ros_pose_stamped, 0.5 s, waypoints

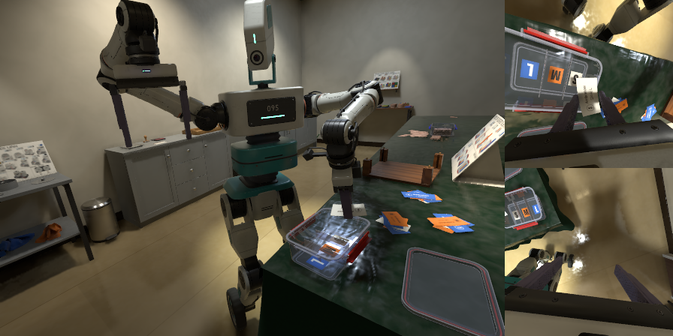R 347 -412 378, 0 0 -100, 0 -100 0, 128. L 474 73 118, -15 32 -94, -71 62 32, 49. Base. Camera 970 -407 464, -89 33 -30, 37 93 -8
right_pose: {position: {x: 0.3472, y: -0.4125, z: 0.3777}, orientation: {x: 1.000, y: -0.001, z: 0.000, w: 0.001}}
right_gripper: {position: 0.1280}
left_pose: {position: {x: 0.4742, y: 0.0731, z: 0.1176}, orientation: {x: 0.396, y: -0.901, z: -0.178, w: 0.003}}
left_gripper: {position: 0.0493}
base: {forward: 0.0000, left: 0.0000, turn_left: 0.000}

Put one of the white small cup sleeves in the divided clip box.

right_pose: {position: {x: 0.3471, y: -0.4125, z: 0.3777}, orientation: {x: 1.000, y: 0.000, z: 0.000, w: 0.000}}
left_pose: {position: {x: 0.4758, y: 0.0318, z: 0.1103}, orientation: {x: 0.193, y: -0.960, z: -0.200, w: 0.039}}
left_gripper: {position: 0.0396}
base: {forward: -0.0005, left: 0.0001, turn_left: 0.000}
